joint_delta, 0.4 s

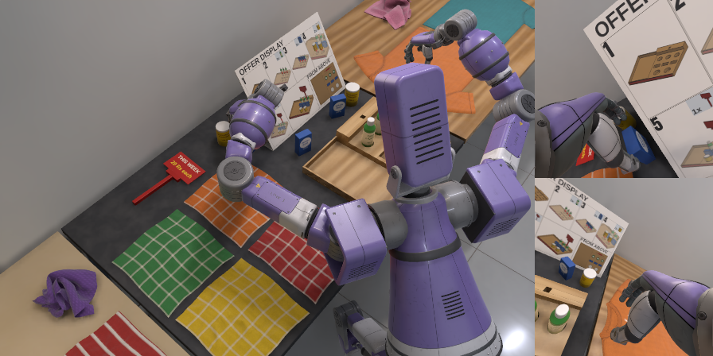R joints 133 51 -64 76 -99 85 -172, 637 -298 212, 0 0 -100, 96 27 0, 48, tips 15 15 125, 24 78 126, 6 78 125, -10 40 66. L joints 134 46 -87 87 59 -91 76, 652 287 105, 0 0 -100, -79 -61 0, 68, tips 15 -5 125, 24 -88 125, 6 -88 126, -10 -40 66. Torso joints 272. Base. Camera -501 544 1256, 62 -17 -77, -31 -95 -3

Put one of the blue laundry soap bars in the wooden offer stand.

R498501500501500498500499t500501500i500500500m500500500r500500499 L481503496505489514510500t500500500i500500500m500500500r500500499 T502
